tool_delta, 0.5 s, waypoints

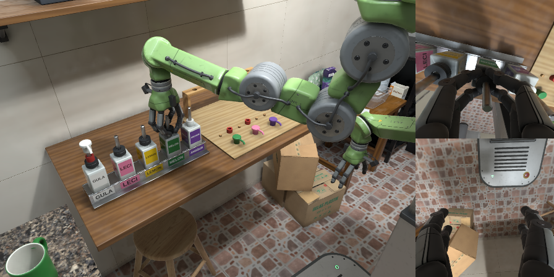R 552 871 928, 0 100 0, -85 0 -53, 126, tips 18 -74 147, 18 74 147, -18 74 147, -18 -74 147. L -147 540 811, 1 100 0, 66 -1 75, 4, tips 21 8 143, 18 -12 144, -18 -10 144, -18 15 145. Base. Camera 1584, -2 58 81, 100 3 0

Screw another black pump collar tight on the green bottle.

R500500500500500500500 L500501500500500501523t498515503i500489502m500486502r500508501 B500500500
